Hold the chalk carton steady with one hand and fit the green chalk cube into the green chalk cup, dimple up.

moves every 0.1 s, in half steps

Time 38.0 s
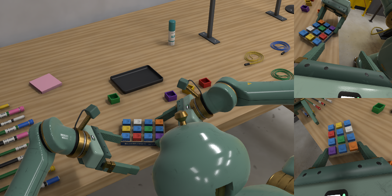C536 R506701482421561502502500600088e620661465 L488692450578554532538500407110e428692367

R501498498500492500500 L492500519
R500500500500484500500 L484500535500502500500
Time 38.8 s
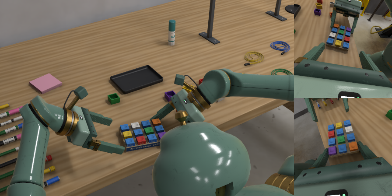C536 R506701482424561478472500596088e616663468 L478693469580554527532500405110e443681383

R498500499499490502522 L490500524
L493498512500500500500
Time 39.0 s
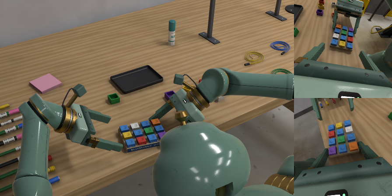C536 R506701481424560475469501595107e615663469 L477693471580554527532500405110e447678386

hold
hold
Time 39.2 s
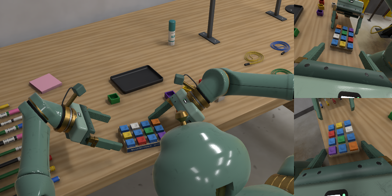C536 R506701482424560475470500595110e615663469 L477693471580554527532500405110e449678387

R500498500
R499484502501504498500
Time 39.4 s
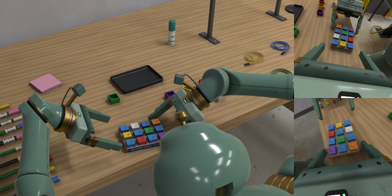C536 R505700482424560476470501595110e615663469 L477693471580554527532500405110e449678387

R499464502501512498500
R496454500499522497500
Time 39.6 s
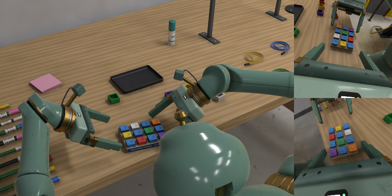C536 R505696482423561481476500597110e616662468 L477693471580554527532500405110e449678387

R494456499500530496460
R490466497500534496460
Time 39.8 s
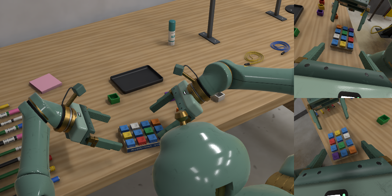C536 R504691482422562490488501599110e617659467 L477693471580554527532500405110e449678387

R488478496500536496460
R487488495500538496500
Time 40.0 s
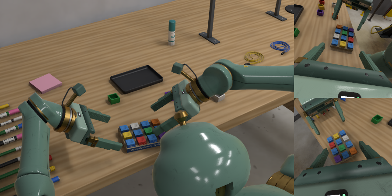C536 R503690482423564501502501600083e616653465 L477693471580554527532500405110e449678387

R487490495500538496460
R488490496498538495464e470414462
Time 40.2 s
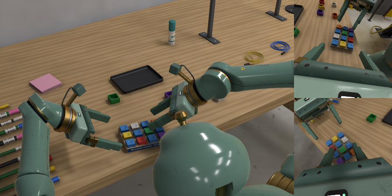C536 R501689482425565512516500599044e614645461 L477693471580554527532500405110e449678387

R491492495498538495500e457406452
R491494495499536497500e452412450
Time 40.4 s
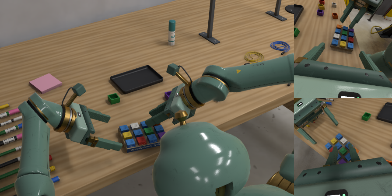C536 R500688482428566522530500595034e610635456 L477693471580554527532500405110e449677387

R491492495499532497500e455430456
R495494497499526497500e467458473
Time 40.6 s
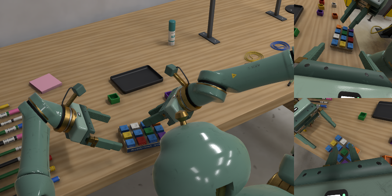C536 R499687481432566530540500592034e605627451 L477693471580554527532500405110e449677387

R496496498499518497500
hold
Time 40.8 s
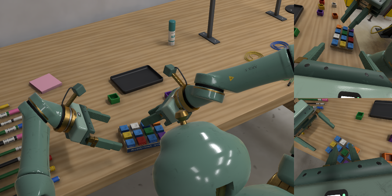C536 R499687481434567533545500589034e602624450 L477693471580554527532500405110e449677387

R501498498500502500500
hold
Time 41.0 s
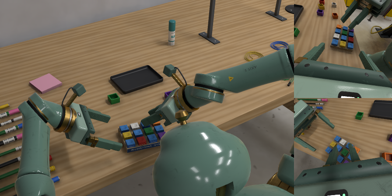C536 R499687481434567534545500589034e602624449 L477693471580554527532500405110e449677387

hold
R499506497e500508509 L514510503
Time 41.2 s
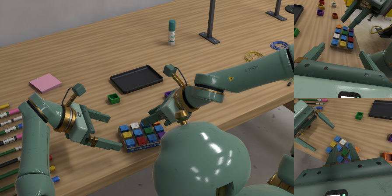C536 R499687481434567534545500589034e602624449 L477693471580554527532500405110e449677387

R499514497e499514515 L527522510499500502492
R498522499500502500500e498518521 L535528514
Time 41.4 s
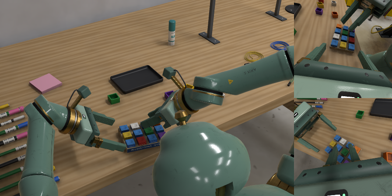C536 R498689481434567534545500589034e602625451 L481697473579555527532500405102e450679387

R498524499e499522527 L541526513500502500500
R498518499e500522525 L536522510
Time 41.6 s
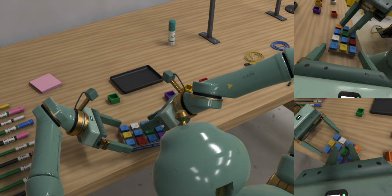C536 R498692481434567534546500589034e601628454 L485700474580555526531499405102e452681388

R500512500e502518517 L526516507
R501506498e502510510 L512508502
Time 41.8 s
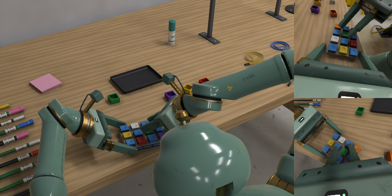C536 R498693481434567534546500589034e602630456 L487701475580555526531500405102e453682389

Re501504503
hold
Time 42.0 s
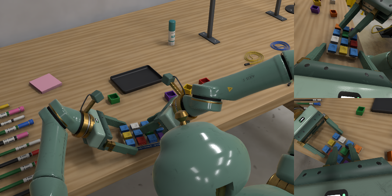C536 R498693481434567534546500589034e602630456 L487701475580555526531500405102e453682389

L503500499500500500484
hold
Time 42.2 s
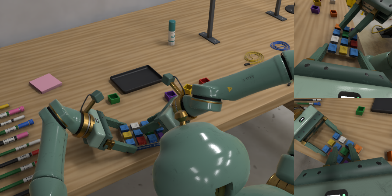C536 R498694481434567534546500589034e602630456 L487701475580555527532500405089e453683389

hold
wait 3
R500502500
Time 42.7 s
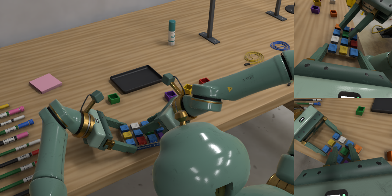C536 R498693481434567534546500589034e602630456 L487701475580554527532500405088e453683389

R500506500
R503508499
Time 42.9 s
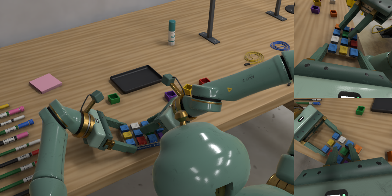C536 R498694481434567534546500589034e602630457 L487701475580554527532500405088e453683389

R503508499
R501506498
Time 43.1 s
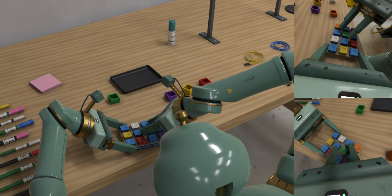C536 R498695481434567534546500589034e602631457 L487701475580555527532500405088e453683389

R501504498
hold
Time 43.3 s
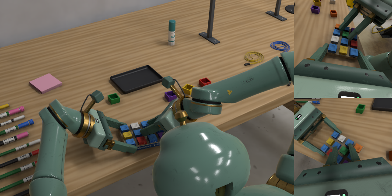C536 R498696481434567534546500589034e602631457 L487701475580554527532500405088e453683389

hold
R500500500
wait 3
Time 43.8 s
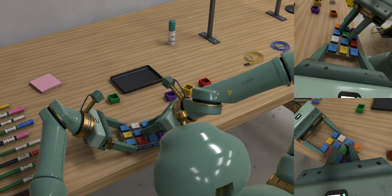C536 R498696481434567534546500589034e602631457 L487701475580555527532500405088e453683389

R500502500500500500492
hold
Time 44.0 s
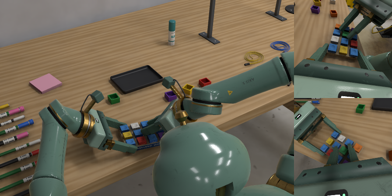C536 R498696481434567534546500589030e602631457 L487701475579555527532500405088e453683389

R500500500
R500490500
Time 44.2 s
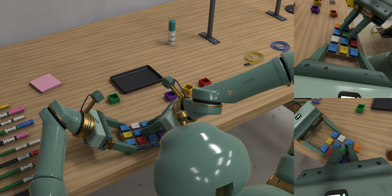C536 R498696481434567534546500589030e602631457 L487701475580554527532500405088e453683389

R500478500500500500496
R500468500
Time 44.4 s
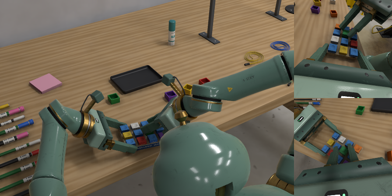C536 R498693481434567534546500589030e602630456 L487701475580554527532500405088e453683389

R500464500e509496491
R496458507e509504500
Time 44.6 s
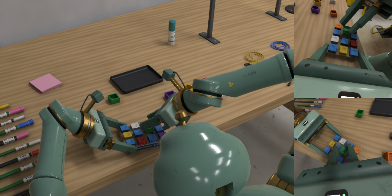C536 R498689481434567534546500589030e603630455 L487701475580555527532500405088e453683389

R492454519499498497500e503504504
R479466543498494492500e482508517
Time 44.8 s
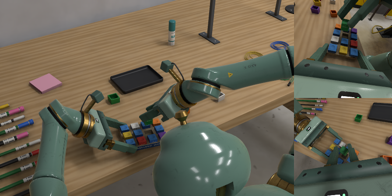C536 R497684484435568533545500589030e603630456 L488701475580555527532500405088e453682389

R467482571497492489500
R461496586497492489500
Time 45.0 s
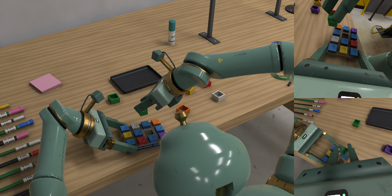C536 R492683493437572529542500591030e599632459 L488701475580554526531500405088e453683389

R462502589497492489500
R462510589497492489500
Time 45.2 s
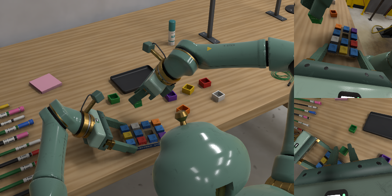C536 R488684502440576525539500592030e592634464 L488701475580555526531500405088e453683389

R460518588497492489500
R465522579498492490500
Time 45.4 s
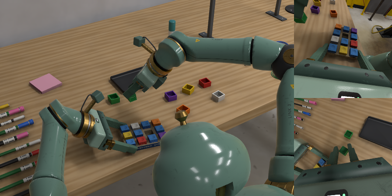C536 R484686511442579522536500593030e584637468 L488701475580554526531500405088e453683389

R472520566499494493500
R481514549500496496500
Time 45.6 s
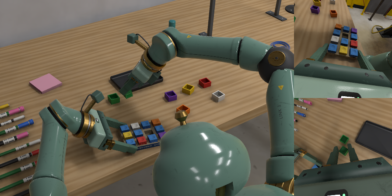C536 R481689517444580519533501594030e577641470 L488701475580555526531500405088e453683389

R489508530500498496500
R494504515
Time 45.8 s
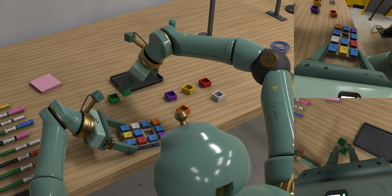C536 R480689520445581519533500595030e573642471 L488701475580555526531500405088e453683389

hold
hold
hold
